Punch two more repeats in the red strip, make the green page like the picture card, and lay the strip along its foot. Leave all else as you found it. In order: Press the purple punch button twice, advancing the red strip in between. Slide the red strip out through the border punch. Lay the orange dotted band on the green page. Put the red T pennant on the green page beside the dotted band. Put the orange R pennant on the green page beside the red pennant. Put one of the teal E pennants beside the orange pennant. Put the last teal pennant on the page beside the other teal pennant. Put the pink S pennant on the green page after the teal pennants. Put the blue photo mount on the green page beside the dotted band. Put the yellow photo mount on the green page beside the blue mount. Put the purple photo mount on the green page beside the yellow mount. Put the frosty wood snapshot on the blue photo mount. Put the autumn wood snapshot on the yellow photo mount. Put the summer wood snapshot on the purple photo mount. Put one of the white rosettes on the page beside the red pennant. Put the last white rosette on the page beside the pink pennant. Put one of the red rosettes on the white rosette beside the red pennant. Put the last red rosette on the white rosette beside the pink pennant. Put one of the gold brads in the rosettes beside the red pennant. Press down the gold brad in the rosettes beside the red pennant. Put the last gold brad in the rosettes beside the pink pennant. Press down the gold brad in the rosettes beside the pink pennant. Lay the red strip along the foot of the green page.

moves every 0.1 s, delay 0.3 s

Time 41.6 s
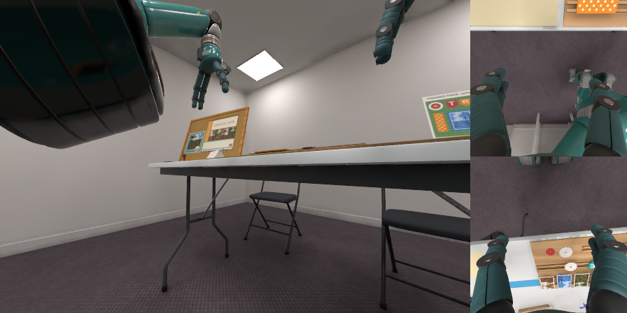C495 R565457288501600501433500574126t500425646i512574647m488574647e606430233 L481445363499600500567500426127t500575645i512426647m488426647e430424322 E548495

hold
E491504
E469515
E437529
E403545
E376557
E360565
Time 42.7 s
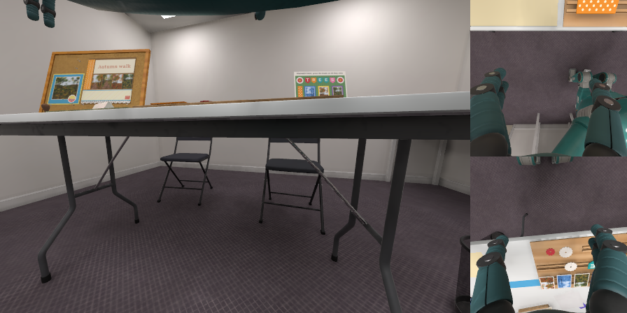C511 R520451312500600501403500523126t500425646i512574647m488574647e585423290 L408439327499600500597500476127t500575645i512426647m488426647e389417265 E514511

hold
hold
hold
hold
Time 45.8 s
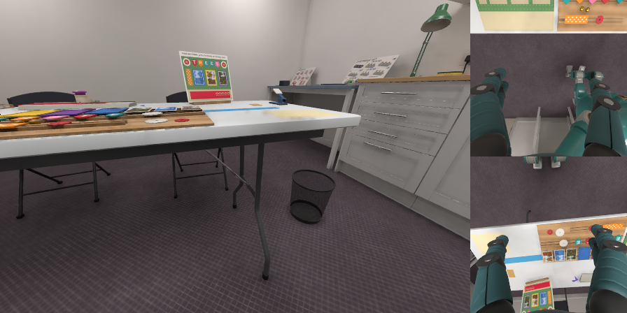C524 R477444311500600502403500475126t500425646i512574647m488574647e543423315 L371432272500600500597500525127t500575645i512426647m488426647e386411208 E486524

R500479500e500479496 L500479500e502478500
R500479500e500479496 L500479500e503477500
R500479500e500480496 L500479500e503478500
R500481501e500481497 L500481501e502479500
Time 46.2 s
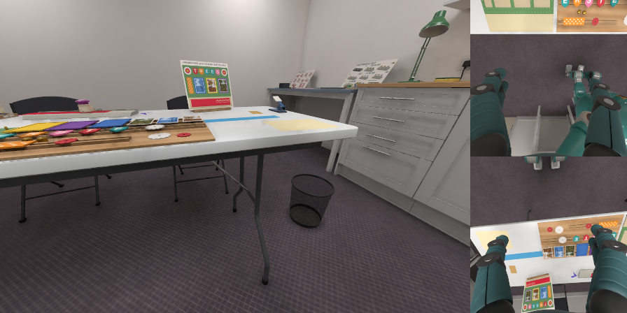C524 R477444311499600502403500475126t500425646i512574647m488574647e543423313 L371432272500600500597500525127t500575645i512426647m488426647e387411208 E486524

R500485501e502482498 L500485501e500480499
R499490501e502485499 L499489501e499483498
R499495501499500500500e501492499 L499495501499500500500e499490499
Le499498501
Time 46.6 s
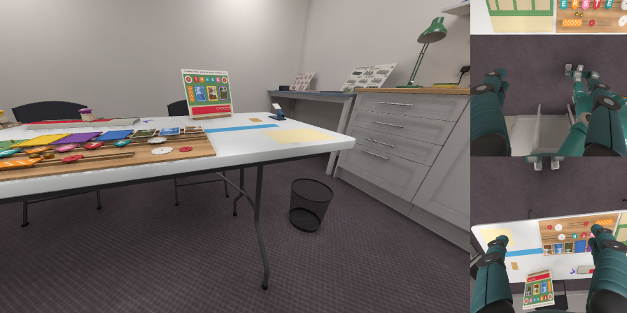C524 R478444310499600502403500475126t500425646i512574647m488574647e543423310 L372432271500600500597500525127t500575645i512426647m488426647e388410207 E486524

R500500500
hold
hold
hold
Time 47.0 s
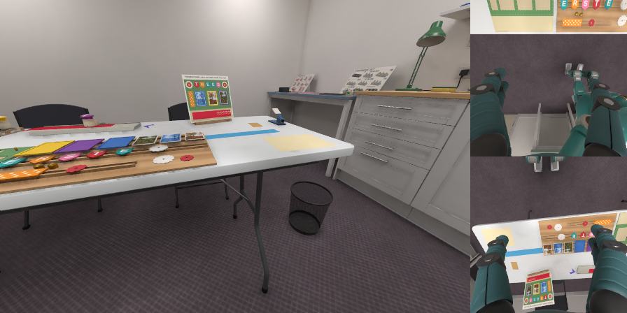C524 R477447310500600500403500475126t500425646i512574647m488574647e544423310 L372435271500600499597500525127t500575645i512426647m488426647e388410206 E486524

R500502505500495500500t500506500i500494500m500494500e502498499 Lt500493500i500507500m500507500
R500506511500489500500t500512500i500488500m500488500e505495498 Lt500488500i500512500m500512500
R500511518500482500500t500511500i500489500m500489500e506495498 Lt500489500i500511500m500511500
R499514524500475500500t500509499i500490499m500490499e506495498 Lt500491500i500511500m500511500
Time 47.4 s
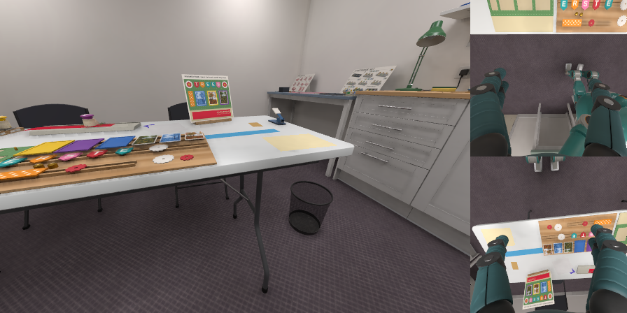C524 R477447310499600501403500474126t500425646i512573647m488573647e544423310 L372434271500600499597500525127t500575646i512426647m488426647e388410206 E486524

R499517529500471500500t500507500i500489500m500489500e505498499 Lt500493500i500511500m500511500
R499517530500469501500t500506500i500489500m500489500e501503502 Lt500494500i500511500m500511500
R500519530500469501500t500506500i500488500m500488500e499507504 Lt500494500i500511500m500511500
R499519530501469500500t500507500i500489500m500489500e497507503 Lt500494500i500511500m500511500
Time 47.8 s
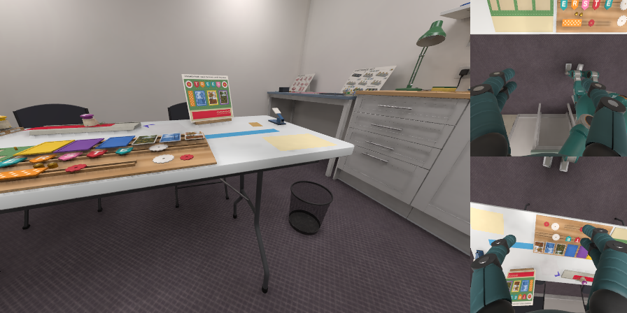C524 R477452318500600500416500446103t500439646i512559647m488559647e546422309 L372434271500600499597500525103t500561646i512441647m488441647e388410206 E486524

R499518529501469500500t500507500i500489500m500489500e494511505 Lt500493500i500511500m500511500
R499518529500468500500t500508500i500488500m500488500e494514505 Lt500492500i500511500m500511500
R499518530500468500500t500509500i500488500m500488500 Lt500491500i500512500m500512500
R499518530501469500500t500509500i500488500m500488500 Lt500491500i500512500m500512500
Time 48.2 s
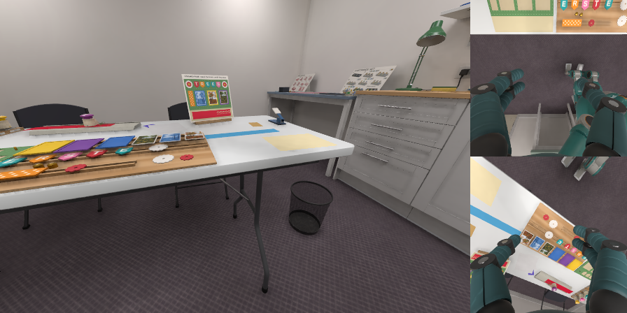C524 R477460331500600500449500414081t500447646i512545647m488545647e545424310 L372434271500600499597500525082t500553646i512455647m488455647e388410206 E486524

R499517527501471500500t500509500i500488500m500488500 Lt500491500i500512500m500512500
R499515524501474500500t500510500i500488500m500488500 Lt500491500i500513500m500513500
R500511518501481500500t500512500i500487500m500487500 Lt500489500i500513500m500513500
R500506511500488501500t500512500i500487500m500487500 Lt500488500i500513500m500513500
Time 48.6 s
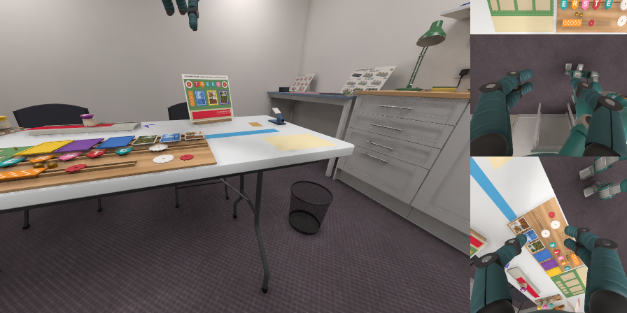C524 R476468344500600500492500400057t500457646i512531647m488531647e541430312 L372434271500600499597500525058t500543646i512469647m488469647e388410206 E486524

R500503505500494501500t500513500i500494500m500494500 Lt500487499i500506499m500506499
Rt500513500i500494500m500494500 Lt500486499i500506499m500506499
Rt500513500 Lt500487500
Rt500504499i500495499m500495499 Lt500498499
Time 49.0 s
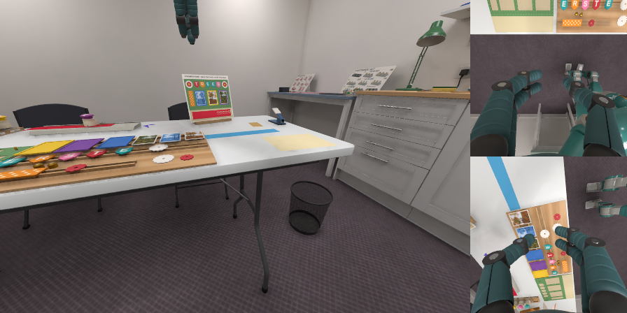C524 R476472351500600500517500401028t500471646i512516647m488516647e538434313 L372434271500600499597500525030t500530646i512483647m488483647e388410206 E486524

Rt500510495i500490496m500490496 Lt500491496i500510497m500510497
Rt500503500i500500499m500500499 Lt500498499i500501500m500501500
Rt500502501i500503501m500503501 Lt500489497i500505498m500505498
L499501500501499499500t500502502i500496501m500496501
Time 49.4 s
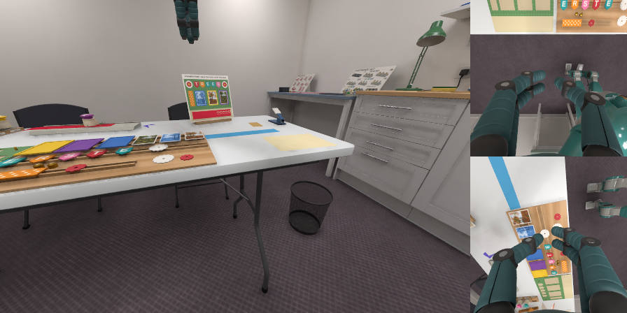C524 R476472351500600500518500402011t500483645i512511647m488511647e538435313 L372434271500600499597500525014t500519645i512488646m488488646e388410206 E486524

L498502501503499498500t500502501i500498501m500498501
L497504502505499498500t500496499i500503499m500503499
L496505503506499497500t500500501i500498501m500498501
L495505503506499496500t500498500i500501500m500501500
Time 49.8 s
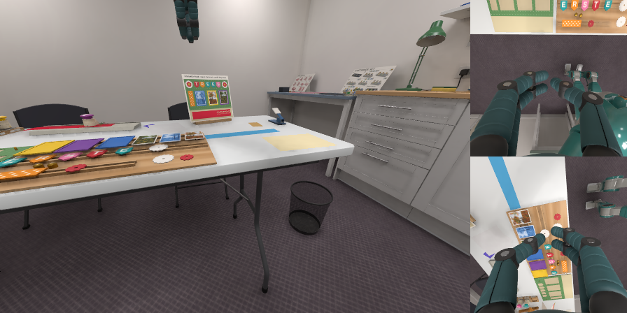C524 R476472351500600500518500402009t500486645i512512647m488512647e538435313 L371434271501600500597499526005t500513644i512491645m488491645e387410206 E486524

R500500501 L495506505508499495500t500502502i500496502m500496502
L496507507509499494500i500497501m500497501
L496508509510499492500
L497509512511498491500i500499500m500499500
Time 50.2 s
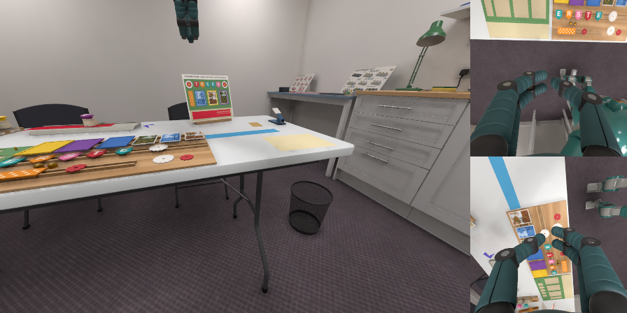C524 R476472351499600500518500402009t500486645i512512647m488512647e538435313 L369437272505599509596492527005t500512644i512490646m488490646e384414203 E486524

L499510515512498491500
L502509518513499490500
L506508521514500488500
L510506525514501487500
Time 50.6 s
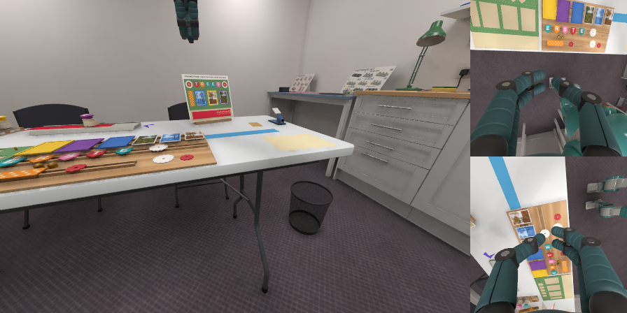C524 R476472351500600500518500402009t500486645i512512647m488512647e538435313 L368440277516595525594477527009t500513646i512488647m488488647e377422201 E486524

L515504529514502486500e486531510
L520501532514502485500e487534515
L527497534515504484500e488536522
L533492536515505484500e491537529
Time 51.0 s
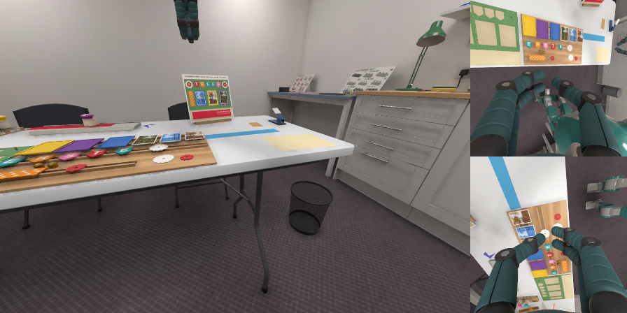C524 R476472351500600500518500402009t500486645i512512647m488512647e538435313 L371443287532584544588456519009t500513646i512488647m488488647e369436202 E486524

Re500497499 L541486537514506483500e494535536
L548482536512507482500e499532542
L555479536510508482500e504526547
L557487535502508482500e509520549
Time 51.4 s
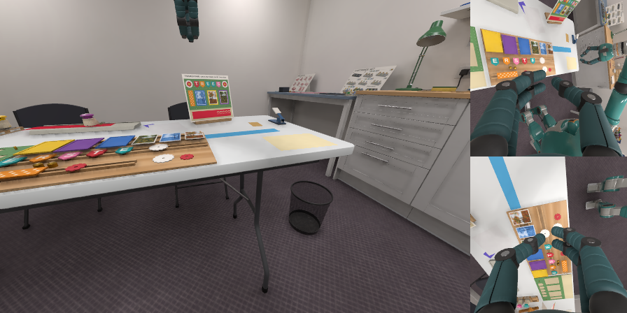C524 R476472351500600500518500402009t500486645i512512647m488512647e538434313 L384441303553563557575434503009t500513646i512488647m488488647e364450211 E486524

L554500534490506484500e513510547
L547517532480503487500
L539526528474500491500
L536531525472498495500e515494530
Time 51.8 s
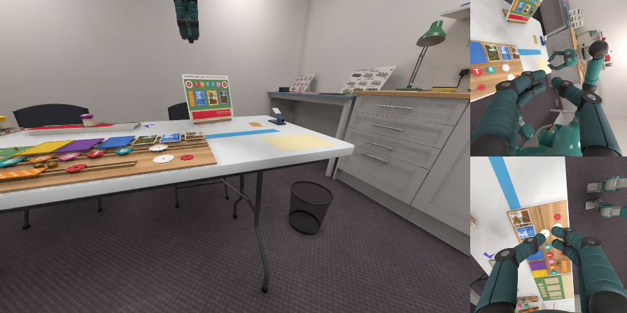C524 R476472351500600500518500402009t500486645i512512647m488512647e538434313 L408434318573542554555417490009t500513646i512488647m488488647e366462231 E486524

L536532522472497498500e515490526
L536530519472496500500e517487527
L535530516473495503500e519485528
L534528514474494505500e520483525
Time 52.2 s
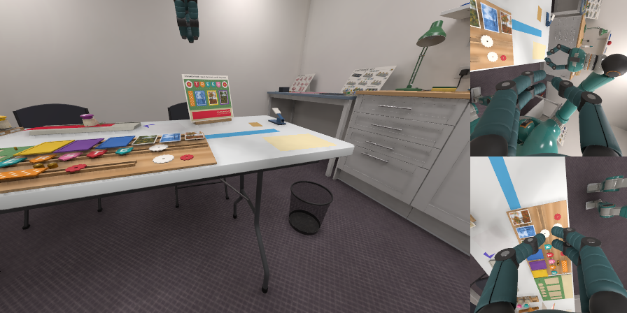C524 R476472351500600500518500402009t500486645i512512647m488512647e538434313 L425446330578550537544414524009t500513646i512488647m488488647e373462248 E486524

L531527511476492507500e520482523
L528525509477491509500e522482522
L524524507478490511500e523481521
L520521506480489513500e523478518
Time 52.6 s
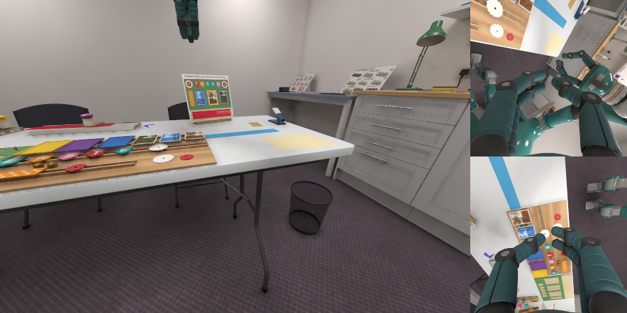C524 R476472351500600500518500402009t500486645i512512647m488512647e538434313 L440459337574565519544432559009t500513646i512488647m488488647e381456260 E486524

Re499501501 L515522505482488514500e523480515
L512515505485487514500e523476512
L507515504487486515500e522478510
L503511504489486515500e521479507
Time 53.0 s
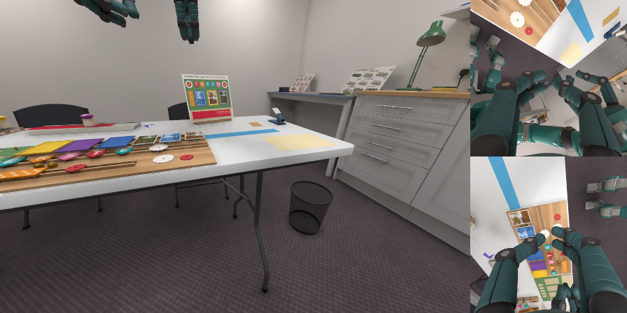C524 R476473351500600500518500402009t500486645i512512647m488512647e538435313 L450470339560580506542463583009t500513646i512488647m488488647e390448269 E486524

L500508504491485515500e521478506
L498505503493486514500e519480504
L495503503494486514500e518482502
L494501504496486513500e518483503
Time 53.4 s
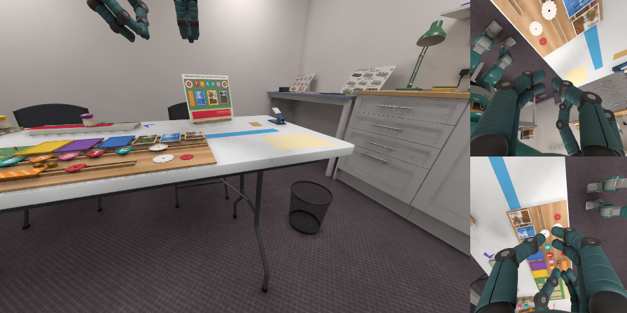C524 R476472351500600500518500402009t500486645i512512647m488512647e538434313 L452475341541591499528488595009t500513646i512488647m488488647e400438273 E486524

L493498504498487512500e516483501
L492497503498488512500e515486500
L491495503499488511500e514486499
L492495502500489509500e512487499
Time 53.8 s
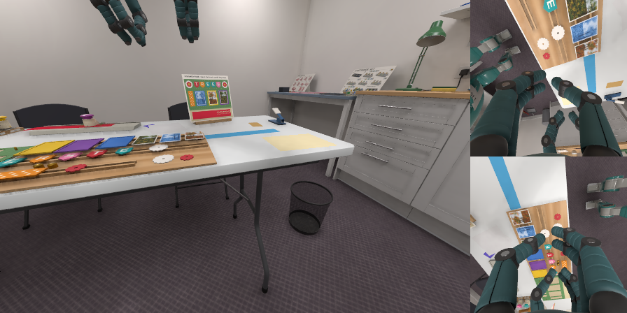C524 R476472351500600500518500402009t500486645i512512647m488512647e538434313 L449477343522597498508500600009t500513646i512488647m488488647e408430275 E486524

L493495502500491508500e510490498
L493495502500493507500e510491499
L494495502500494505500
L496497501501495504500
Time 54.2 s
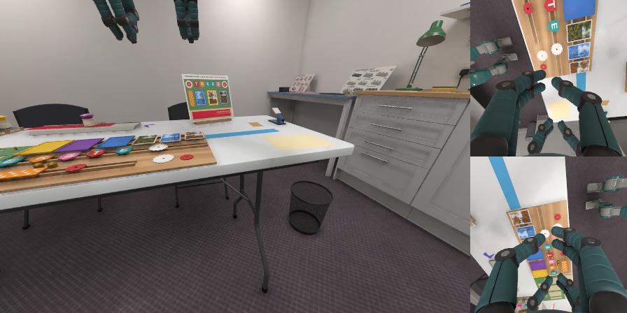C524 R476472351500600500518500402009t500486645i512512647m488512647e538434313 L446475344508600499491501600009t500513646i512488647m488488647e414424275 E486524

L497498500
L498499500500499501500
hold
hold
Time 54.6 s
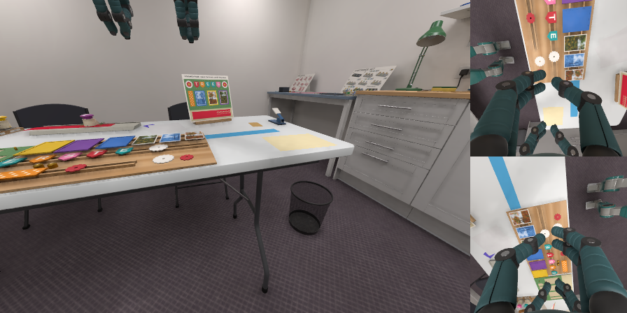C524 R476472351500600500518500402009t500486645i512512647m488512647e538434313 L443473344501600500483500599009t500513646i512488647m488488647e417421275 E486524

hold
B501501500
B504504500
L500500500 B508508500
B511511501
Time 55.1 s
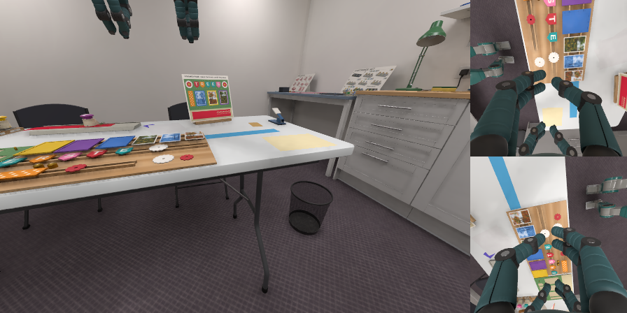C524 R476472351500600500518500402009t500486645i512512647m488512647e538434313 L443473344500600500482500598009t500513646i512488647m488488647e417421275 E486524

B514514501
B517518501
B520521500
B522523501
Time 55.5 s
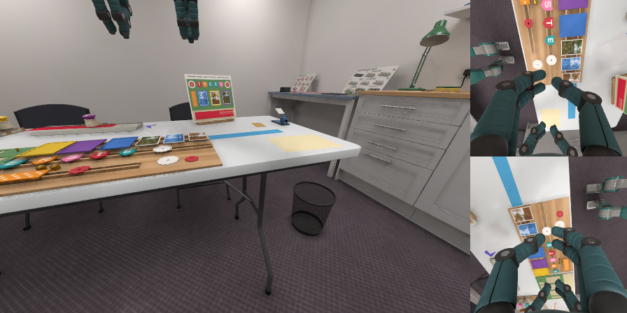C524 R476472351499600500518500402009t500486645i512512647m488512647e539434313 L443473344500600500483500598009t500513646i512488647m488488647e418421274 E486524

B525525501
B528528501
B530530501
B532533501
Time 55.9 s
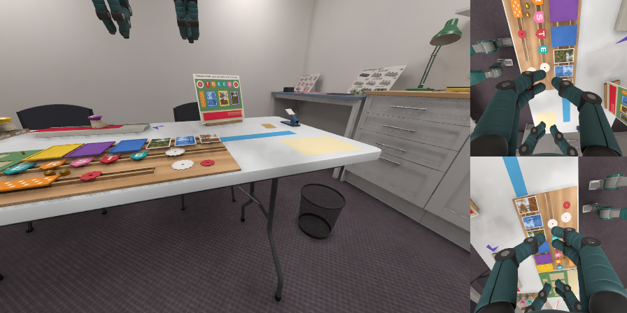C524 R476472351499600500518500402009t500486645i512512647m488512647e539434312 L443473344500600500483500598009t500513646i512488647m488488647e419421274 E486524

B533534501
B535536502
B536537502
B537538501
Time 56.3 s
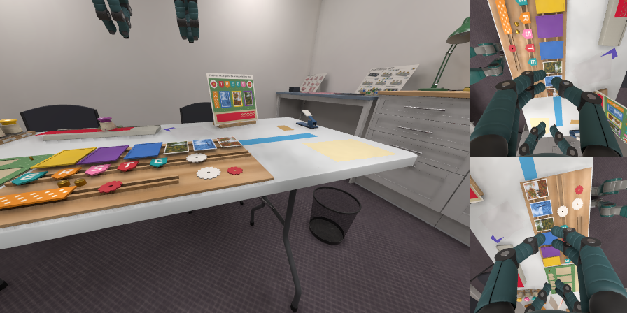C524 R476472351499600500518500402009t500486645i512512647m488512647e540434312 L443473344500600500483500598009t500513646i512488647m488488647e420421273 E486524

B538539501
B538539502
B539540502
B539540502
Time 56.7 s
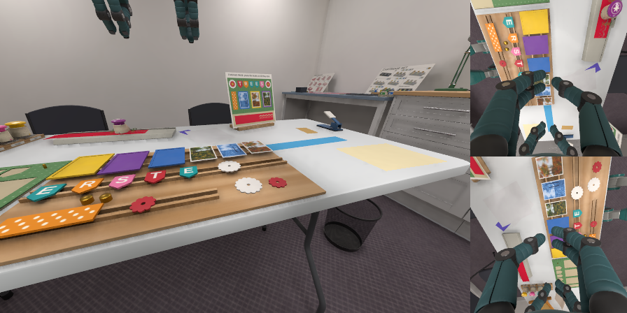C524 R476472351499600500518500402009t500486645i512512647m488512647e540434312 L443473344500600500483500598009t500513646i512488647m488488647e420421273 E486524

B539540501
B537538501
B537538501
B535536502
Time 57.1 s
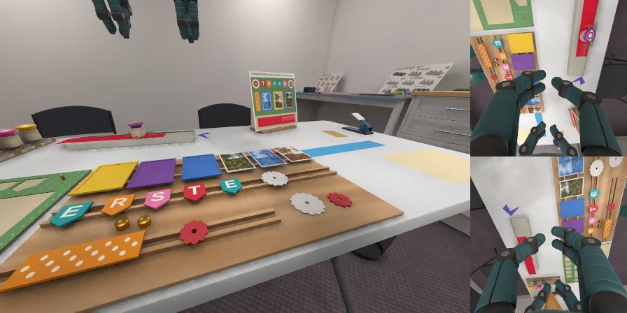C524 R476472351500600500518500402009t500486645i512512647m488512647e540434312 L443473344500600500483500598009t500513646i512488647m488488647e420421273 E486524

B534534502
B533533501
B531531501
B528530501
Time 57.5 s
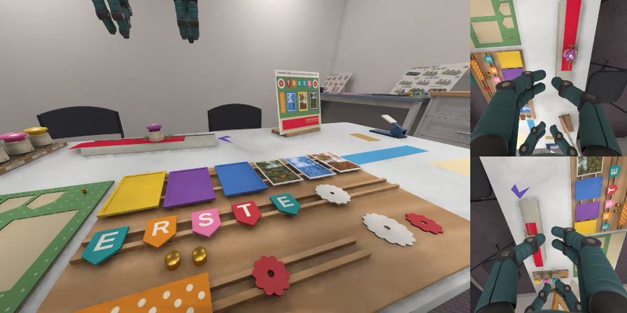C524 R476472351500600500518500402009t500486645i512512647m488512647e540434312 L443473344500600500483500598009t500513646i512488647m488488647e420421273 E486524

B525527501
B523524501
B521521501
B519518501
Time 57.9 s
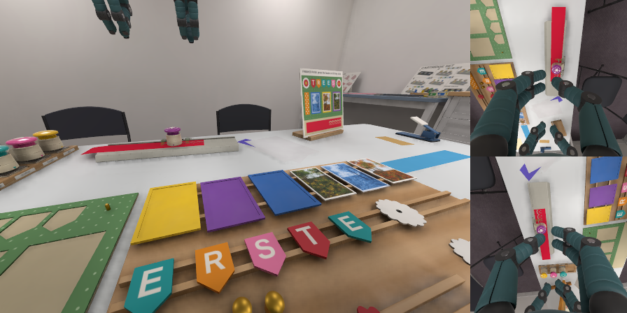C524 R476472351500600500518500402009t500486645i512512647m488512647e540434312 L443473344500600500483500598009t500513646i512488647m488488647e419421273 E486524

B515515501
B512512500
B509509500
B506506500
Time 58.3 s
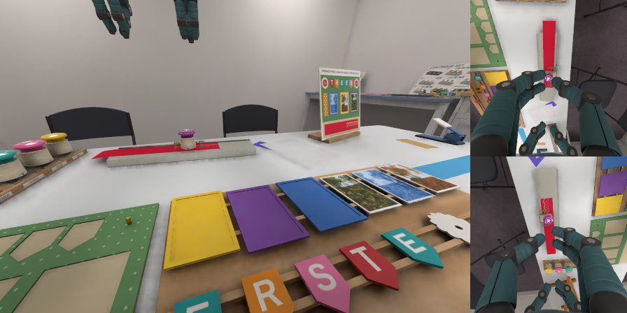C524 R476472351500600500518500402009t500486645i512512647m488512647e539434312 L443473344500600500483500598009t500513646i512488647m488488647e419421274 E486524

hold
hold
hold
R499506499 L497507498
